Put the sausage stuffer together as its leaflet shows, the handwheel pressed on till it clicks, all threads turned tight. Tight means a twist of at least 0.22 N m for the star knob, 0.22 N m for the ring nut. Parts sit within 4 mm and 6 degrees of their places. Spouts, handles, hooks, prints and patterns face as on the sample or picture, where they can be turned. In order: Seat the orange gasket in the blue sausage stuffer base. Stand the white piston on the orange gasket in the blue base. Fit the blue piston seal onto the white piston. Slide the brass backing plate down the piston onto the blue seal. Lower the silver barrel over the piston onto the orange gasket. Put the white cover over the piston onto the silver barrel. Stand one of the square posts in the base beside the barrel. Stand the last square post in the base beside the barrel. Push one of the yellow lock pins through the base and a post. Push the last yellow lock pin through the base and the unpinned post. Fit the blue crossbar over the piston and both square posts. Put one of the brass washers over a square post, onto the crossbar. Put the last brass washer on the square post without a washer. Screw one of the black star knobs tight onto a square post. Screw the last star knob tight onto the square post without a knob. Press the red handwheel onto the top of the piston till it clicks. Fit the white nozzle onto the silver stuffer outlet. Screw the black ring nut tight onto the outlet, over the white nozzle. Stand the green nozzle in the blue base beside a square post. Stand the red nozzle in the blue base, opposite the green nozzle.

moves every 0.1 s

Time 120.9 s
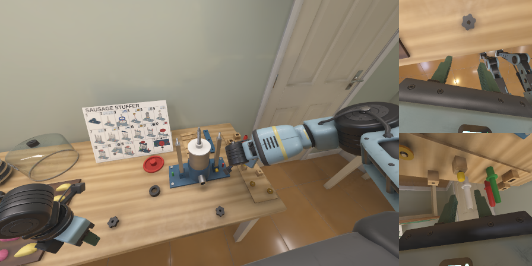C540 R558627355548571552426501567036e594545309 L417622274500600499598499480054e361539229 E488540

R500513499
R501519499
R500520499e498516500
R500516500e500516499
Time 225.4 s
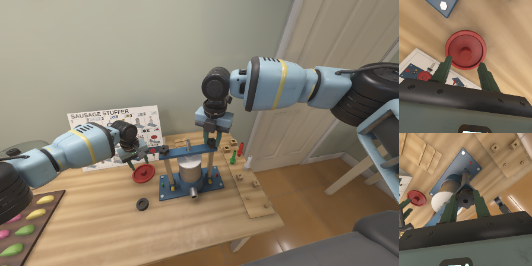C540 R511585336501600500588499453032e583526310 L429632347501600501421501439054e401559277 E488540

R500499500499555500500e500492498
R500499500499555501500
R500499499500551501500
R500499499500542500500
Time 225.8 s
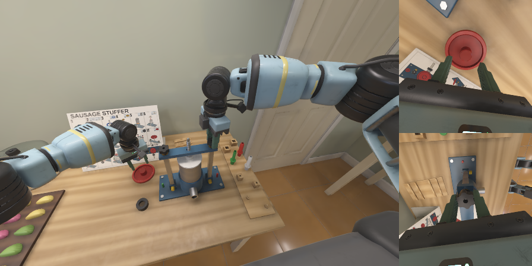C540 R511584335501600500530500405032e583523309 L429631347501600501421501439054e401559277 E488540

R499499500500527500500e499496499
R499499500500512501500
hold
hold
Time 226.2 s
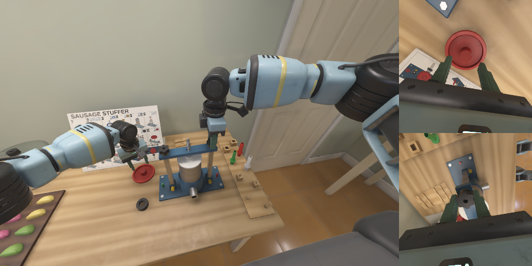C540 R511585336501600500513500401032e583522309 L429632347501600501421501439054e401559277 E488540

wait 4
R499498500
hold
hold
R499498500500501501513
hold
hold
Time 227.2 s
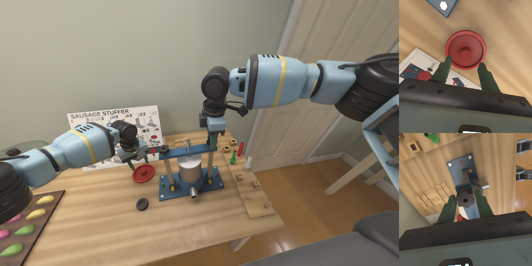C540 R511584336500600500512500401045e583522309 L429632347501600501421501439054e401559277 E488540

R501501499500500500500
R501501500500487500500
R500501500500465500500e500503501
R500500500500451500500
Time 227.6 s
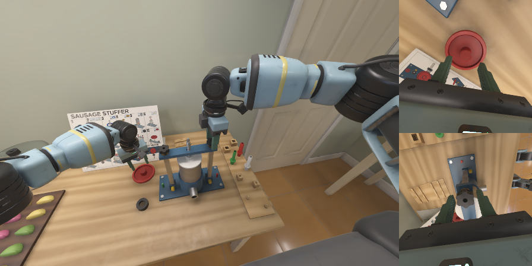C540 R511584336500600500536500407045e583522309 L429632347501600501421501439054e401559277 E488540

R500500500500446500500
R500500500500445499500e500504501
R500501500500444499500
R500499500500445500500
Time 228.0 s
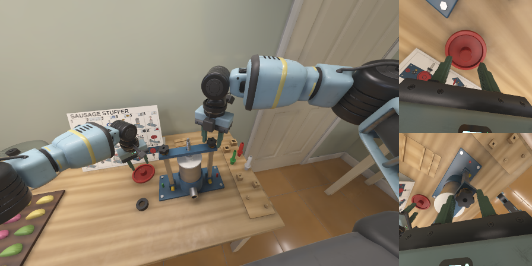C540 R511584335501600499593499463045e583525310 L429632347501600501421501439054e401559277 E488540

R500500500500445500500
R500500500500445500500e500505501
R500500500500445500500
R500500500500445500500e499503501
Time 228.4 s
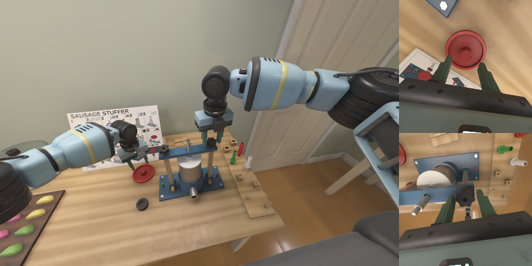C540 R511584336500600499590500543045e584528310 L429632347501600501421501439054e401559277 E488540

R500501500500444499500
R500500500500445499500
R500500500500445500500e499504501
R500500500500445500500
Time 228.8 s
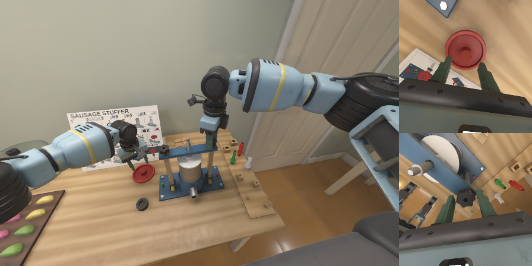C540 R511584336501600499529501596045e583530311 L429632347501600501421501439054e401559277 E488540

R500500500500444500500
R500501500500445500500e499504501
R500500500500445500500
R500499499500445500500
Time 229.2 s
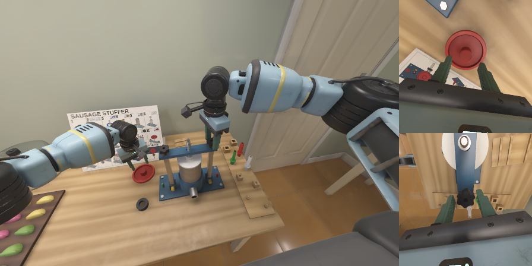C540 R511584336501600499448501585045e583532311 L429632347501600501421501439054e401559277 E488540

R500500499500445500500e501502500
R500500500500445500500
R500500500500445500500
R500500500500445500500e501502500
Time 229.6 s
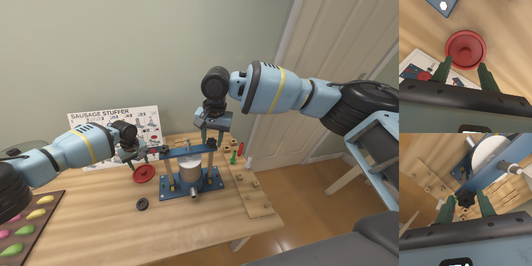C540 R511584336501600500402501519045e583534312 L429632347501600501421501439054e401559277 E488540

R500500500500445500500
R500500500500450500500
R500501500500459500500
R500500501501472500478
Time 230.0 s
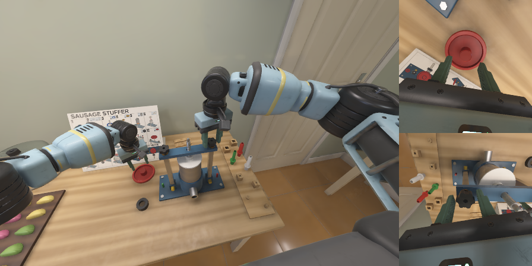C540 R511584336501600500414501449045e583536312 L429632347501600501421501439054e401559277 E488540

R500500500500487500500
hold
R500500500500500500500
R500500500500513500500e501494499
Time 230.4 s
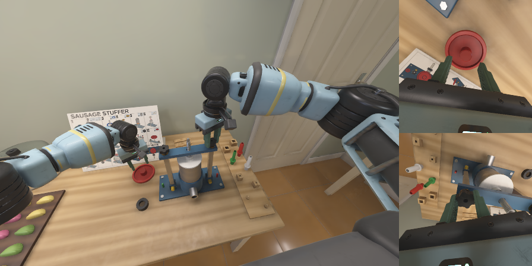C540 R511584336501600500421501439032e584536312 L429632347501600501421501439054e401559277 E488540

R500500500500535500500
R500500500500550500500
R500500500500554500500
R500500500500555500500e498495500
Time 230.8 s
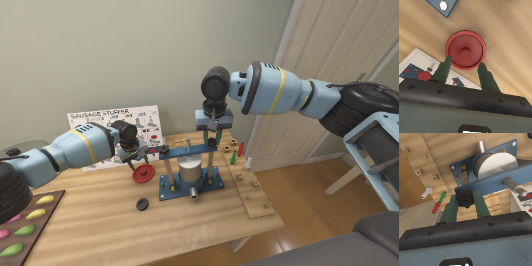C540 R511584336501600500400501500032e583535311 L429632347501600501421501439054e401559277 E488540

R500500500500555500500
R500500500500555500500
R500500500500555500500e500495499
R500500500500555500500
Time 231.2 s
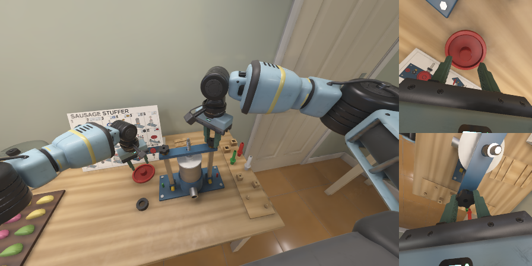C540 R511584336502600500432501574032e583532311 L429632347501600501421501439054e401559277 E488540

R500500500500555500500
R500500500500556501500e501495499
R500500500500556501500
R500500500500555500500
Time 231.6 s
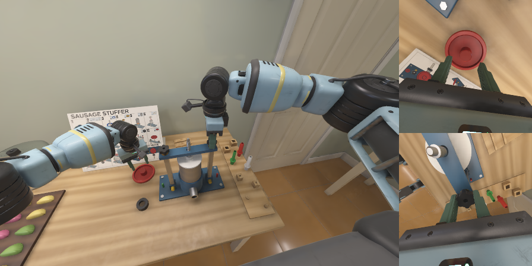C540 R511584336502600499509501600032e583531311 L429632347501600501421501439054e401559277 E488540

R500500500500555500500e501496499
R500500500500555501500
R500500500500555501500e500494499
R500500500500555500500
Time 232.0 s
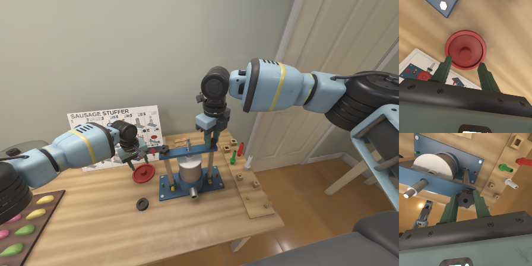C540 R511584336501600499579500561032e583529311 L429632347501600501421501439054e401559277 E488540

R500500499500556500500
R500500499500555500500e502494498
R500500500500555500500
R500500500500556500500
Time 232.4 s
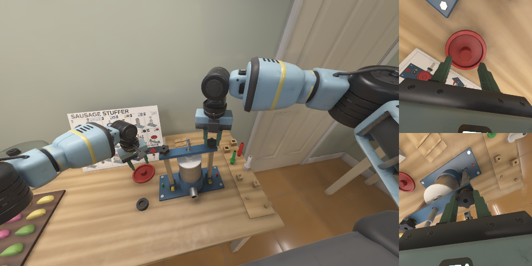C540 R511585336501600499598499482032e583527310 L429632347501600501421501439054e401559277 E488540

R500500500500555500500e501493498
R500500500500555500500
R500500499500555500500
R500500499500550500500e500492498
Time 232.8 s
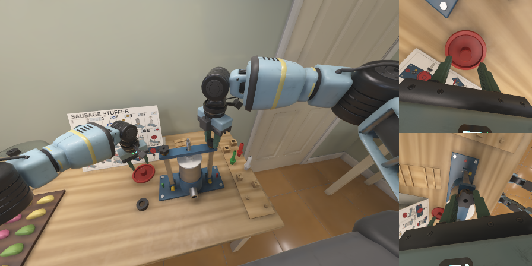C540 R511585336500600499553499415032e583524310 L429632347501600501421501439054e401559277 E488540

R500500500500542500500
R499500500500528500500
R500500500500513500500
hold
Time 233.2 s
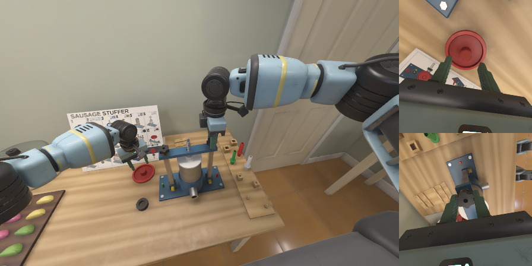C540 R511584336500600500513500401032e583522309 L429632347501600501421501439054e401559277 E488540

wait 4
R500501500
hold
hold
R500501500500500500513
hold
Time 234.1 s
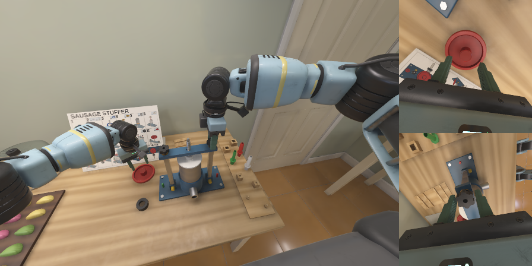C540 R511585336500600500512500401045e583522309 L429632347501600501421501439054e401559277 E488540

hold
hold
R500499500500487500500
R500500500500465500500
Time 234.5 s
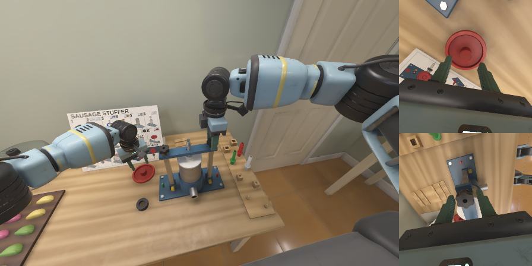C540 R511585336500600500527500404045e583523309 L429632347501600501421501439054e401559277 E488540

R500500500500451500500e501505501
R500500500500446500500
R500500500500444500500
R500501500500444500500e501505501
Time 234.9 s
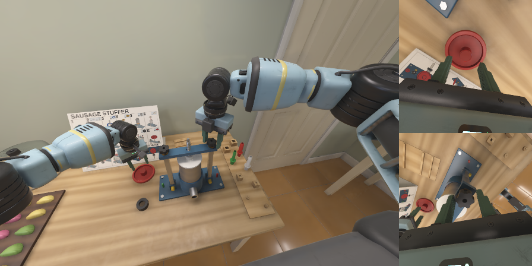C540 R511585336500600499589500454045e584526310 L429632347501600501421501439054e401559277 E488540

R500500500500445499500
R500499500500445499500
R500500500500445500500e500505501
R500500500500445500500
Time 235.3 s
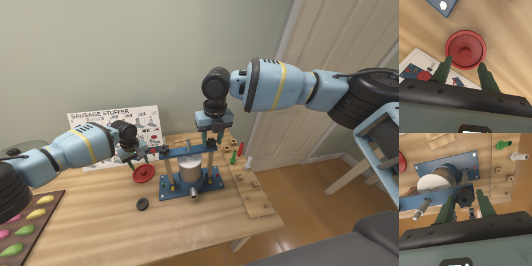C540 R511585336501600499594500534045e584528310 L429632347501600501421501439054e401559277 E488540

R500500500500445500500
R500501500500445500500e500505501
R500500500500445500500
R500500500500445499500
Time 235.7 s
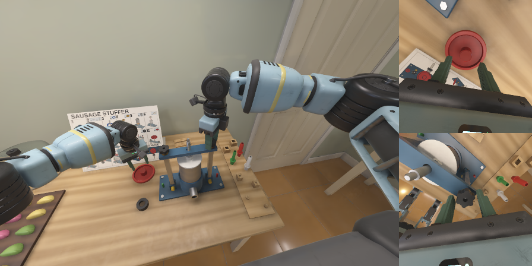C540 R511585336501600499538501592045e584530311 L429632347501600501421501439054e401559277 E488540

R500500500500445499500e499503501
R500500500500445500500
R500500500500445500500
R500499500500445500500e500502500
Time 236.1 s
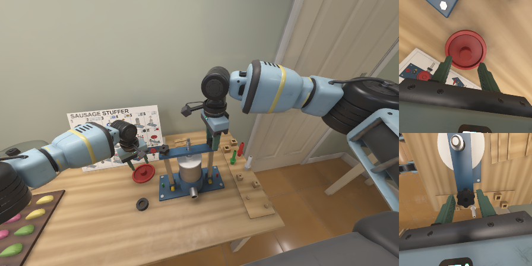C540 R511584335501600499457501590045e584532311 L429631347501600501421501439054e401559277 E488540

R500500500500445500500
R500501500500446500500
R500501500500445500500e499503501
R500500500500444500500
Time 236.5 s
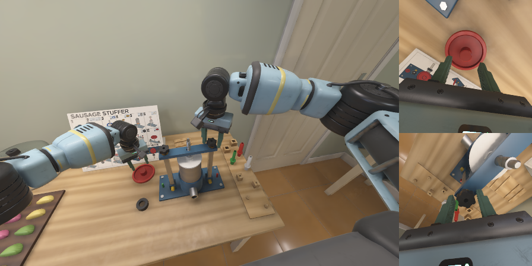C540 R511585336501600500404501530045e584534311 L429632347501600501421501439054e401559277 E488540

R500500500500445500500
R500500500500445500500e501502500
R500500500500450500500
R500499500500459500500
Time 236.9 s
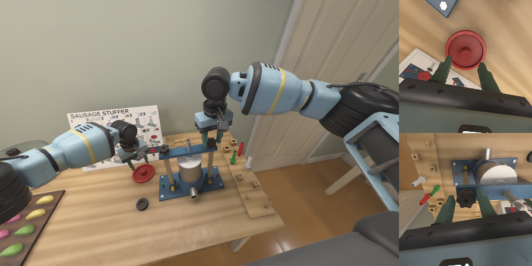C540 R511584335501600500411501454045e584535311 L429632347501600501421501439054e401559277 E488540

R500500500500473500478
R500500500501488500500
R500500500500497500500
hold
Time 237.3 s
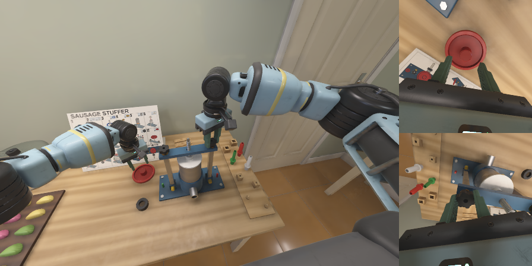C540 R511584336501600500421500439032e584536312 L429632347501600501421501439054e401559277 E488540

R500500500500513500500
R500500500500535500500e501495499
R500501500500550500500
R500501500500554500500
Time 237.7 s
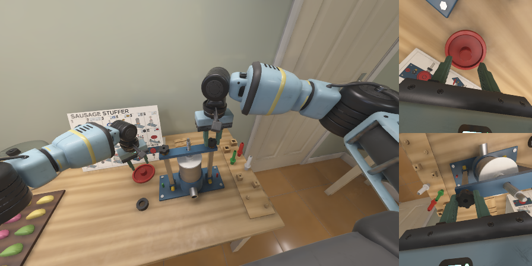C540 R511585336501600500401501489032e584534312 L429632347501600501421501439054e401559277 E488540

R500501500500555500500e501496499
R501501500500555500500
R501501500500555500500
R501501500500556500500e499497500
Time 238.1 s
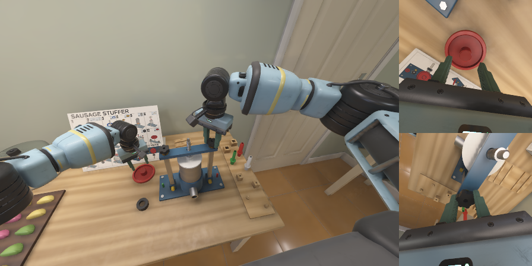C540 R511585336501600500425501566032e584534311 L429632347501600501421501439054e401559277 E488540

R501501500500555500500
R501501500500555500500e501495499
R501501500499555500500
R501501500499555500500
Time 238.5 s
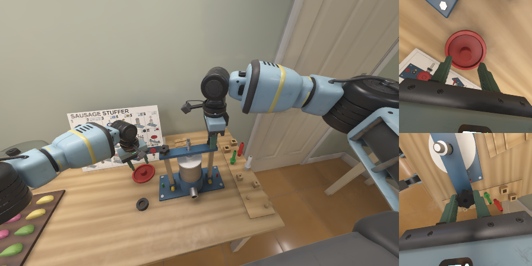C540 R511585336501600499498501600032e583531311 L429632347501600501421501439054e401559277 E488540

R501501500500556500500e500495499
R501501500500556500500
R501501500500555500500e500494499
R501501500500555500500
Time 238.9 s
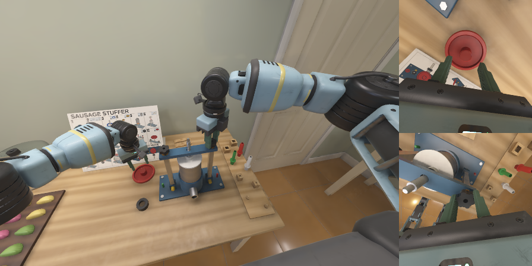C540 R511585336501600499573500569032e583529311 L429632347501600501421501439054e401559277 E488540

R501501499500556501500
R501501499500555501500e502493498
R500501500500555500500
R500501500500555500500
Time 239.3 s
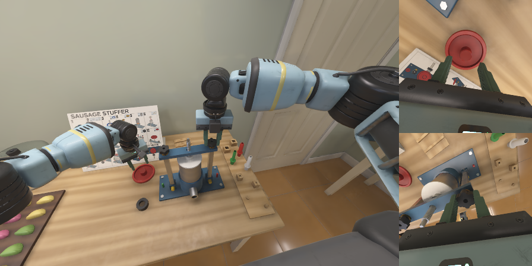C540 R511585336501600499600499492032e583527310 L429632347501600501421501439054e401559277 E488540

R500501500500555501500
R500501500500555501500e501492498
R500501500500555500500
R500501500500555500500
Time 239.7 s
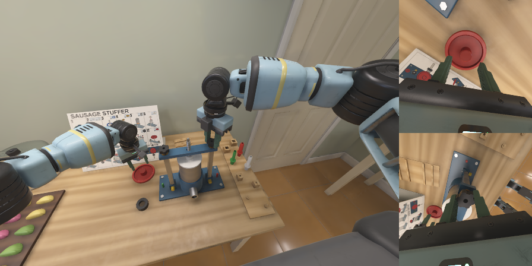C540 R511585336501600499562499421032e583524310 L429632347501600501421501439054e401559277 E488540

R500501500500550500500
R500501500500542500500e498494499
R500501499500528500500
R500501499500512500500
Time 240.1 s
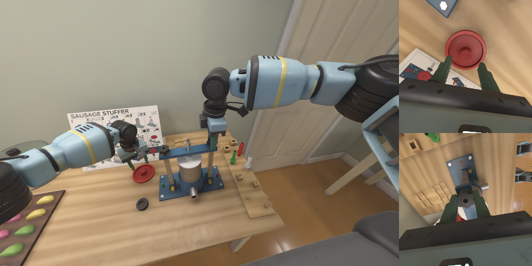C540 R511585336500600500514500401032e583523309 L429632347501600501421501439054e401559277 E488540

R500501500500503500500
hold
hold
R500501500500500500513
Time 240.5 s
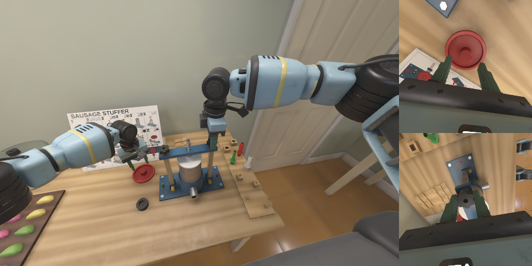C540 R511585336501600500512500401033e583522309 L429632347501600501421501439054e401559277 E488540

hold
hold
hold
R500499500500487500500
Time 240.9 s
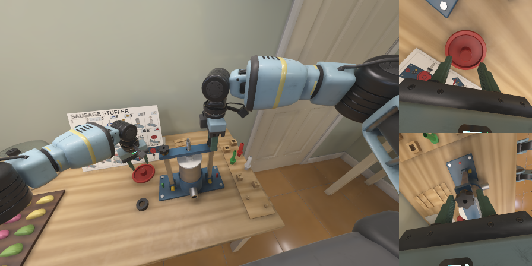C540 R511585335501600500514499401045e583523309 L429632347501600501421501439054e401559277 E488540

R500499500500465500500
R500500500500450500500e501505501
R500500500500446500500
R499500500500445500500
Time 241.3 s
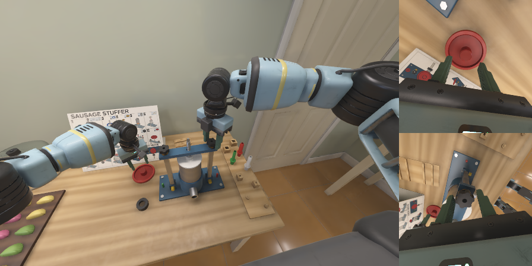C540 R511585336500600499577499436045e584525310 L429632347501600501421501439054e401559277 E488540

R500501500500445500500e501505501
R500500500500445500500
R500499500500445500500
R500500500500445500500e500505501
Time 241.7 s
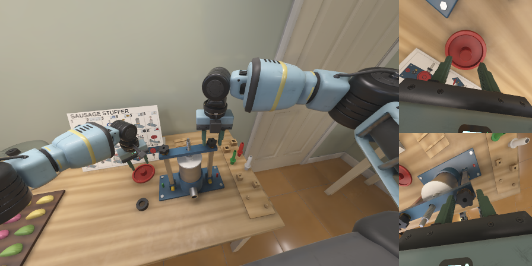C540 R511585335500600499599500513045e584528310 L429632347501600501421501439054e401559277 E488540

R500501500500444500500
R500500500500444499500
R500500500500445499500e499504501
R500500500500445500500
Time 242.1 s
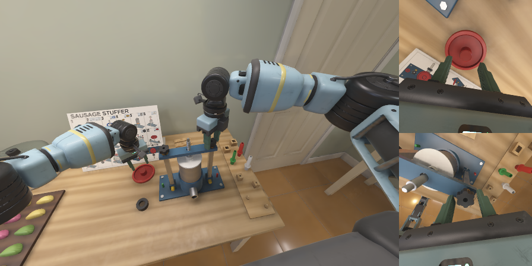C540 R511585335501600499556500583045e584530311 L429632347501600501421501439054e401559277 E488540

R500501500500445500500e499504501
R500501500500445500500
R499499500500446500500e500501500
R500500500500445500500
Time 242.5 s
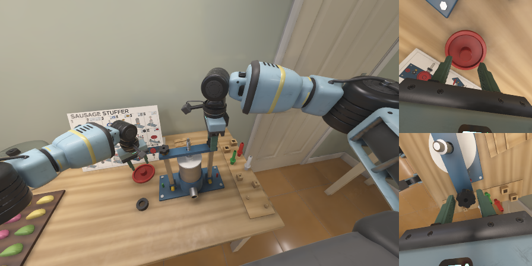C540 R511585336501600499478501597045e583532311 L429632347501600501421501439054e401559277 E488540

R500500500500444500500
R501501500500444500500
R500500500500445500500e501502500
R500500500500445500500
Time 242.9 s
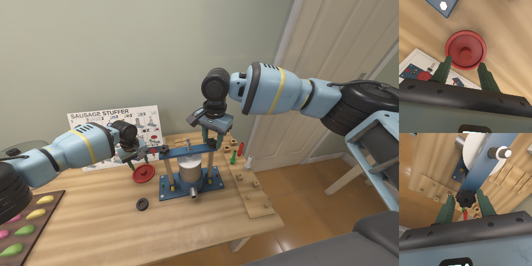C540 R511585336501600499413501549045e584534311 L429632347501600501421501439054e401559277 E488540

R499500500500445500500
R500500500500445500500e501502500
R500500500501445500500
R500499500501450500500
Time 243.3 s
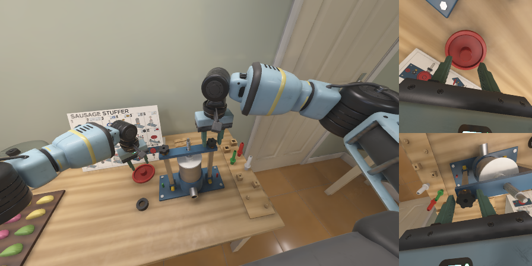C540 R511585335501600500405501469045e584535311 L429632347501600501421501439054e401559277 E488540

R500500500500459500500
R500500500500472500478e500499500
R500501500500488500500
R500500500500497500500
